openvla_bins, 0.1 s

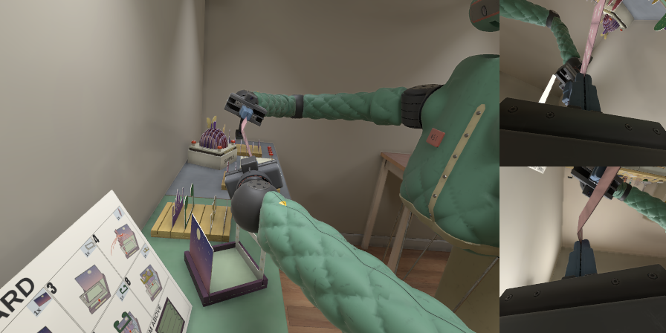R -8 -128 707, 4 34 -94, 90 40 18, 0. L 5 -7 674, -3 -36 93, -96 26 7, 0. Camera 519, 8 -94 -33

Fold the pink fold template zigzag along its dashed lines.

128 128 128 129 133 113 0 128 128 128 127 122 143 0
